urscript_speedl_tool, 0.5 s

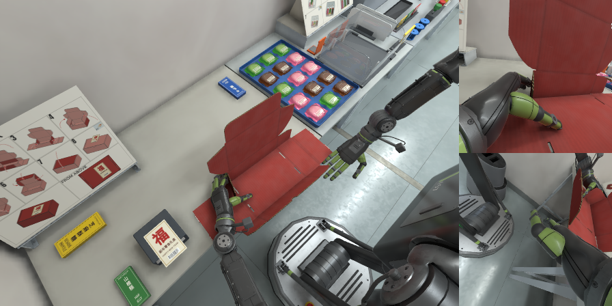R 467 859 423, 5 100 5, -78 7 -62, 41, tips 74 92 59, 26 143 96, 4 153 102, -18 145 97, -39 122 86. L 23 800 310, 45 55 70, 63 36 -69, 96, tips 39 13 121, 19 -100 126, 4 -107 125, -12 -107 122, -28 -105 102. Base. Camera 1597, 0 87 48, 100 0 0

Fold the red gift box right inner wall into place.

speedl(in_tool([-0.074, -0.018, 0.001, -0.01, -0.01, -0.18]), a=5) # right
rq_move(146) # right
set_thumb([0.000, 0.000, 0.000]) # right
set_index([0.000, 0.000, 0.000]) # right
set_middle([0.000, 0.000, 0.000]) # right
set_ring([0.000, 0.000, 0.000]) # right
set_little([0.007, 0.009, -0.010]) # right
speedl(in_tool([-0.004, 0.001, 0.003, 0.00, 0.00, 0.00]), a=5) # left
rq_move(0) # left
set_thumb([-0.004, 0.002, -0.001]) # left
set_index([0.003, -0.008, -0.003]) # left
set_middle([0.000, 0.000, 0.000]) # left
set_ring([0.000, 0.000, 0.000]) # left
set_little([0.000, 0.000, 0.000]) # left
set_base([0.000, 0.000, 0.000])
